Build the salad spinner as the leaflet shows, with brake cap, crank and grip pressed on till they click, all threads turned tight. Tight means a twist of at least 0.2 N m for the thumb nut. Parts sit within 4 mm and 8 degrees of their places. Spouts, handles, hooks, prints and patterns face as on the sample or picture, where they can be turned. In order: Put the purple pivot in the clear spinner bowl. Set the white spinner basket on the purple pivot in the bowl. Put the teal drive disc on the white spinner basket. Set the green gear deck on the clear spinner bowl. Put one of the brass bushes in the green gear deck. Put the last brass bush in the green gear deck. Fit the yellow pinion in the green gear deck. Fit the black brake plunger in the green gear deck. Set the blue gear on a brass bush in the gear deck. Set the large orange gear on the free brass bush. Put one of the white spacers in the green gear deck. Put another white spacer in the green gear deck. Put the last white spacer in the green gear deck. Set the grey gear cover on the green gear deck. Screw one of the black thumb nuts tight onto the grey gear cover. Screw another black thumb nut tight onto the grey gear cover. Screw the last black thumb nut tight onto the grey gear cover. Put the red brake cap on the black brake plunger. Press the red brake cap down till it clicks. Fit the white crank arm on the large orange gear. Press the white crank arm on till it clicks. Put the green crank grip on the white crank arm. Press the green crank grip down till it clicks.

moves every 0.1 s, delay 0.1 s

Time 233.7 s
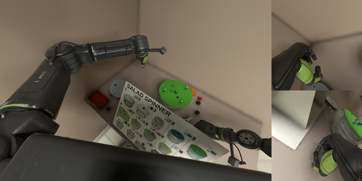C556 R583650276496600502421496561002t517533606i519559608m506543565r490541559l479540553e633552216 L513611373500600500485500401009t517470606i518435608m506456574r490460566l478461560e436559322 E509556

R504459512500501499500e497494480
R507456519m500501499r500501498l500501499
R509457525500501500500
R509460529
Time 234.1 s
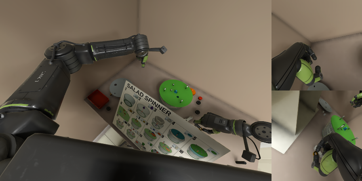C556 R585633282497600502422496562003t517534606i519559608m506545564r490542557l478541551e631549208 L513610373500600500485500401009t517470606i518435608m506456574r490460566l478461560e436559322 E509556

R508463533
R506465536500501500500
R503469539
R500473541
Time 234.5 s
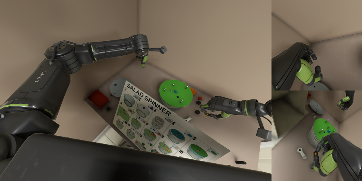C556 R589617295496600502422496563003t517534606i519559608m506545563r490542556l478542551e632550213 L513610373500600500485500401009t517470606i518435608m506456574r490460566l478461560e436559322 E509556

R495481544501501500500
R489488545
R482494545500501499500e498504549
R476497543e494503550
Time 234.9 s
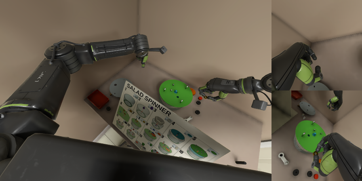C556 R587609314496600503423495564003t517534606i519559608m506545563r490542556l478542551e634552230 L513610373500600500485500401009t517470606i518435608m506456574r490460566l478461560e436559322 E509556

R470500539501501500500e491503547
R466503535501501500500e488504545
R462505531e486503543
R460508527501501500500
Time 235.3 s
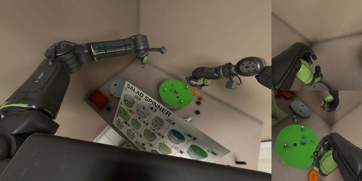C556 R576609332496600502424496564003t517534606i519559608m506545563r490542556l478542551e630554251 L513611372500600500485500401009t517470606i518435608m506456574r490460566l478461560e436559321 E509556

R465514521
R473520514
R484520507
R493515502
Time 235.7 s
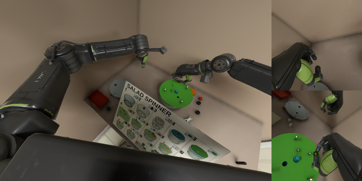C556 R562615342496600502424496565003t517534606i519559608m506545563r490542556l478542551e624556265 L513611372500600500485500401009t517470606i518435608m506456574r490460566l478461560e436559321 E509556

R498508500
R499502499
hold
hold
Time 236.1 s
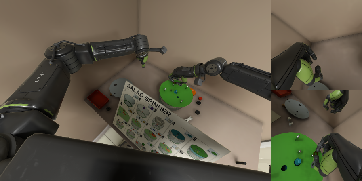C556 R560620343496600503424495565003t517534606i519559608m506545563r490542556l478542551e622559267 L513610372500600500485500401009t517470606i518435608m506456574r490460566l478461560e436559321 E509556

R499501500499500499500
R499503500498500499500
R498504500497500500500
R499505500497500500500
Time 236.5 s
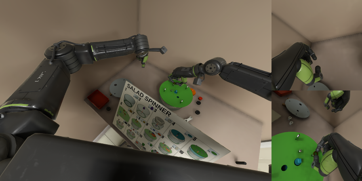C556 R560621343497600501424497565003t517534606i519559608m506545563r490542556l478542551e622559267 L513610372500600500485500401009t517470606i518435608m506456574r490460566l478461560e436559321 E509556

R499505500
R499505499
R499506499t502508496m500500499r500501500
R499506499
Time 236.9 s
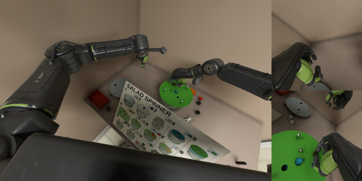C556 R560624343497600499424499565003t517534606i519559608m506545563r490542556l478542551e621560269 L513610372500600500485500401009t517470606i518435608m506456574r490460566l478461560e436559321 E509556

R499505499
R499504499
hold
hold
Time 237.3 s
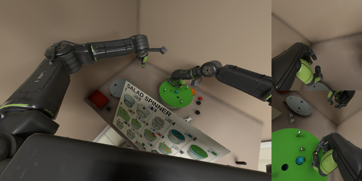C556 R560626343497600499424498565003t518534606i519558608m506545562r490543556l478542551e621561269 L513610372500600500485500401009t517470606i518435608m506456574r490460566l478461560e436559321 E509556

Rt501506497i500495498
Rt500502499i500498499
Rt500499500i500501500
Rt500496501i500503500
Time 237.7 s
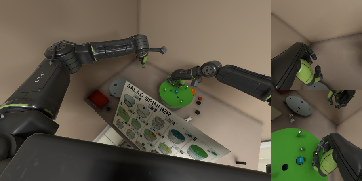C556 R560626343497600499424498565003t518533606i519559608m506545562r490543556l478542551e621561269 L513610372500600500485500401009t517470606i518435608m506456574r490460566l478461560e436559321 E509556

hold
Rt500499500i500503500m500499502r500499502l500499501
Ri499502500m500499507r500497503l501498503
R498494499t499501499m500499508r500497504l501498506
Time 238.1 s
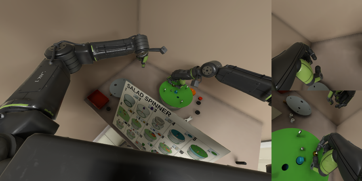C556 R560627343497600499424499565008t518530607i519562608m506544564r490542557l478541552e621561269 L513610372500600500485500401009t517470606i518435608m506456574r490460566l478461560e436559321 E509556

R499489499m500499507r500499506l500500504
R499479500m500500505r500500505l500500502
R500470499500501500500r500500504l500500502e502485500
R505463497500503499500
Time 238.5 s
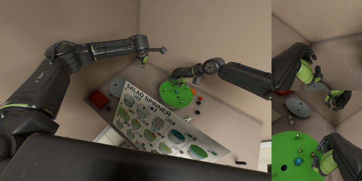C556 R560620343497600499424498565007t518531606i518563608m506543573r490540564l478540556e621560268 L513610372500600500485500401009t517470606i518435608m506456574r490460566l478461560e436559321 E509556

R513462493500505499500m500500501r500500502l500500502
R523468488500508499500
R533475484500510499500
R539483482500511499500l501499501
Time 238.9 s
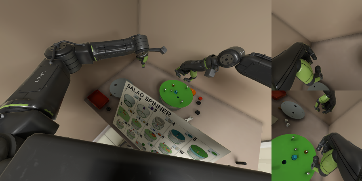C556 R568606340498600499431499572007t518531606i518563608m506543574r490540566l478540559e625553262 L513611372500600500485500401009t517470606i518435608m506456574r490460566l478461560e436559321 E509556

R542489481500511499500
R543493480500511499500
R543496480500511499500
R541500480500511499500
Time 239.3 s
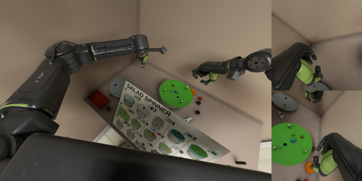C556 R586602332499600500444499583007t518531606i518563608m506543574r490540566l479539559e631551246 L513610372500600500485500401009t517470606i518435608m506456574r490460566l478461560e436559321 E509556

R538502482500510499500
R528502487500508499500
R517502491500505499500
R507501496
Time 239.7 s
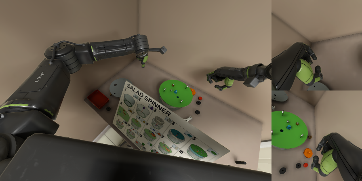C556 R601603325500600500456500590007t518531606i518563608m506543574r490540566l479539559e633551233 L513610373500600500485500401009t517470606i518435608m506456574r490460566l478461560e436559322 E509556

hold
hold
hold
hold
B500501494
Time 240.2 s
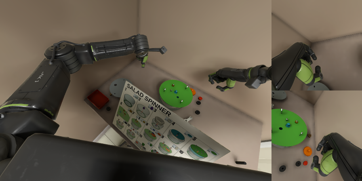C556 R602604325500600500456500590007t518531606i518563608m506543574r490540566l479539559e634551232 L513611372500600500485500401009t517470606i518435608m506456574r490460566l478461560e436559322 E509556

B500503484
B500506473
B501508463
B501510453
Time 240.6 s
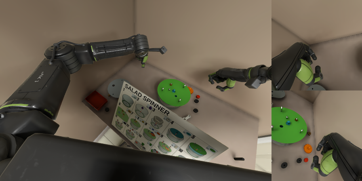C556 R602604325500600500456500590007t518531606i518563608m506543574r490540566l479539559e633551232 L512611372500600500485500401009t517470606i518435608m506456574r490460566l478461560e435559322 E509556

B501512443
B501514436
B502515430
B502515426
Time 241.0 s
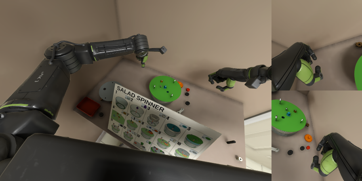C556 R602604325500600500456500590007t518531606i518563608m506543574r490540566l479539559e633551232 L512611372500600500485500401009t517470606i518435608m506456574r490460566l478461560e435559322 E509556

R499499499 B502516422
B502517421
B502517421
B502516422
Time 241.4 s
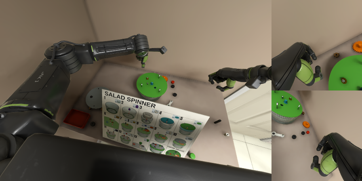C556 R602604325500600500456500590007t518531606i518563608m506543574r490540566l479539559e633551232 L513611373500600500485500401009t517470606i518435608m506456574r490460566l478461560e435559322 E509556

B502515426
B501514431
B501513437
B501512444
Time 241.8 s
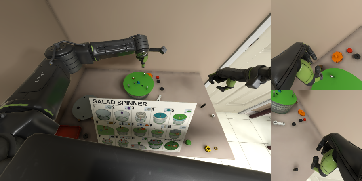C556 R602604325500600500456500590007t518531606i518563608m506543574r490540566l479539559e634551232 L513611373500600500485500401009t517470606i518435608m506456574r490460566l478461560e436559322 E509556

B501510453
B501508464
B500505475
B500503485
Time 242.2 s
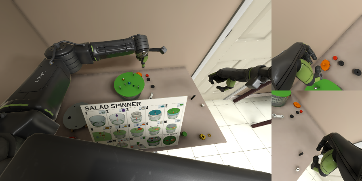C556 R602604325500600500456500590007t518531606i518563608m506543574r490540566l479539559e634551232 L513610373500600500485500401009t517470606i518435608m506456574r490460566l478461560e436559322 E509556

hold
hold
hold
hold
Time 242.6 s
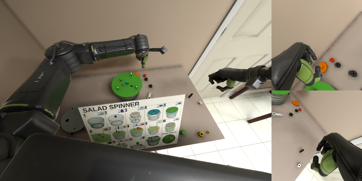C556 R602604325500600500456500590007t518531606i518563608m506543574r490540566l479539559e634551232 L513611373499600500485500401009t517470606i518435608m506456574r490460566l478461560e436559322 E509556

hold
R499502492500498500500t500499500i500501500 L492495500500498500500
R500506484500496500500 L484491501500496500500
R500513473501494500500 L472486502500493500500
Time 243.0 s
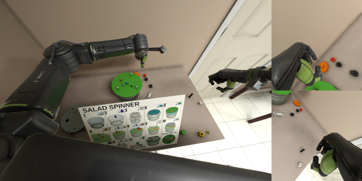C556 R602605323500600500454500589008t518531606i518563608m506543574r490540566l479539559e634551231 L510610373499600500487500401009t517470606i518435608m506456574r490460566l478461560e435558321 E509556

R500519464501491501500 L461484504500490499500
R500524459501489501500 L453485505500489499500
R500526458501489501500 L450488506500488500500e470492492
R501526460500489500500 L449492507500488500500e471491491
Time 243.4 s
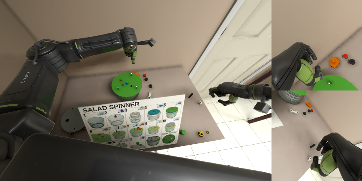C556 R603614308499600502443498582009t518530606i518564608m506543574r490540566l479539559e633551219 L494604375500600500501500400009t517470606i518436608m506456574r490460566l478461560e424557320 E509556

R501526462500489500500 L448495507500488500500
R501526465500489501500 L448498507500488500500
R501526467501490501500 L448499507500488500500
R501528470501490501500 L450502506500489500500
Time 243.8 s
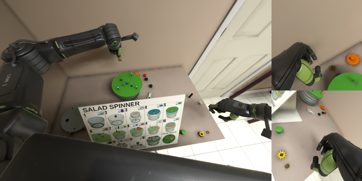C556 R604626292498600502430497572009t518530606i518564608m506543574r490540566l479539559e632549209 L472602379500600500520500402009t517470606i518435608m506456574r490460566l478461560e411554315 E509556

R500529472500490500500 L455505505500489500500
R500530477500491500500 L466507504500492500500
R501530482500492500500 L478505502500495501500e491499494
R500523489501494500500 L489502501
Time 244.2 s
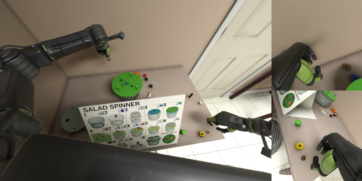C556 R604639282497600502421496562009t518530606i518564608m506543574r490540566l479539559e632549207 L456605381501600500533500406009t517470606i518435608m506456574r490460566l478461560e403556310 E509556

R500515494501496500500 L497500500500499500500
R500507497500498500500
R499501498
hold
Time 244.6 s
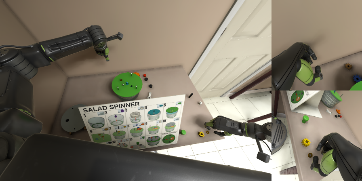C556 R604645279497600503418496558009t518530606i518564608m506543574r490540566l479539559e632550210 L454605381500600500534500406009t517470606i518435608m506456574r490460566l478461560e401555309 E509556

hold
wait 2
R498504499
R497510499
R497516498500499500500
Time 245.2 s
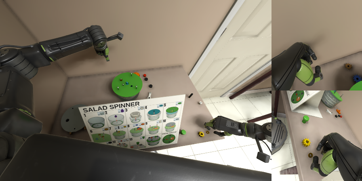C556 R604646279497600503418496558009t518530606i518564608m506543574r490540566l479539559e632550211 L454605381500600500534500406009t517470606i518435608m506456574r490460566l478461560e402555309 E509556

R498518499
R498514499
R499507499
hold
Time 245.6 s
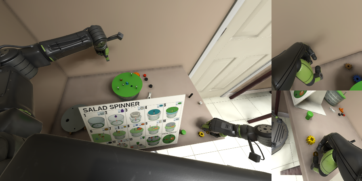C556 R603653279496600502418496557009t518530606i518564608m506543574r490540566l479539559e633552216 L454605381500600500534500406009t517470606i518435608m506456574r490460566l478461560e402555309 E509556

hold
Rt500499501
hold
Rt500504501i500495500
hold
R499499499i500495500 L499499499
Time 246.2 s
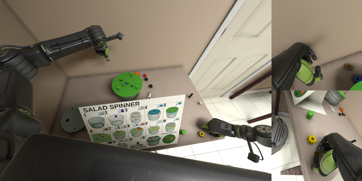C556 R603653279497600502418496557007t517531606i518563608m506543574r490540566l479539559e633552216 L454605381500600500534500406009t517470606i518435608m506456574r490460566l478461560e402555309 E509556

Rt500498500i500499500
Rt501501498i501497498m500500499r500500499l500500499
Rt501502498m500500497r500500497l500500498
Rt501504499l500500497
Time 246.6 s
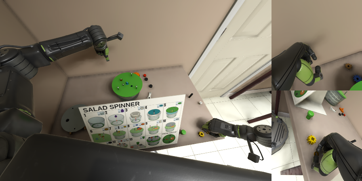C556 R603653279497600502418496557004t517532606i518559608m506543574r490540566l479539559e633552216 L454605381500600500534500406009t517470606i518435608m506456574r490460566l478461560e402555309 E509556

Ri500497499m500500497r500500497
Rt500504499i500496499m500500497r500500497l500501498
Rt500505498i500495498m500500497l501501498
Ri501494498m500500497r500501497l501501498
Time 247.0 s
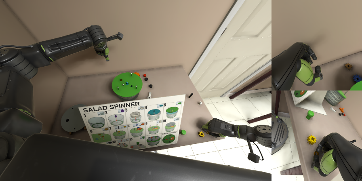C556 R603653279497600502418496557003t518533606i518559607m506543570r490540562l479539556e633552216 L454605381500600500534500406009t517470606i518436608m506456574r490460566l478461560e402555309 E509556

R499498500t501506497i501493497m500500497l500501498
R499495500
R499489500t501508496i502492496m500501498r499501498l500501498
R499483502
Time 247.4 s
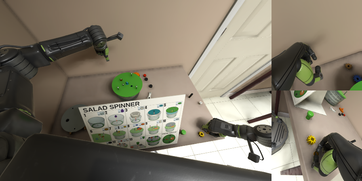C556 R603653279497600502418496557003t518533606i518559608m507544566r491541559l479541554e633552215 L454605381500600500534500406009t517470606i518435608m506456574r490460566l478461560e402555309 E509556

R495477509m500501498r500501498l500501498
R491472518500499500500
R486471530
R482473539500498500500m500500499r499501499
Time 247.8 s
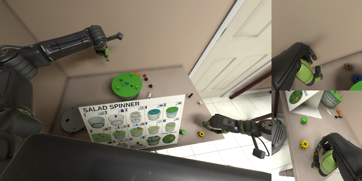C556 R602644283497600503418496557003t517533606i519559608m507545564r490542557l478542551e633551213 L454605381500600500534500406009t517470606i518435608m506456574r490460566l478461560e402555309 E509556

R480476544500498500500
R479478545500498500500
R477480544e501504542
R475481544501498500500
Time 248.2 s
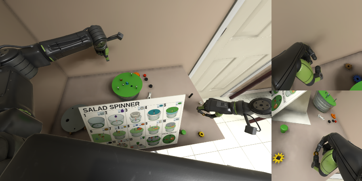C556 R594633301496600502416496554003t517534606i519559608m507545563r489543556l478542551e634554225 L454605381500600500534500406009t517470606i518435608m506456574r490460566l478461560e402555309 E509556

R475482544501498500500
R473484543500498500500
R471485543501498500500
R469485541501498500500e486497547
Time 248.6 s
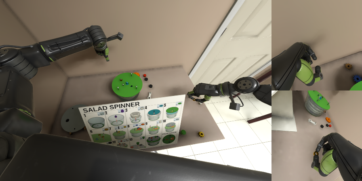C556 R583626321496600502415496552003t517534606i519559608m507545563r489543556l478542551e632555244 L454605381500600500534500406009t517470606i518435608m506456574r490460566l478461560e402555309 E509556

R466485537e483496546
R463485533500498500500e481495543
R458485527
R455485522501498500500
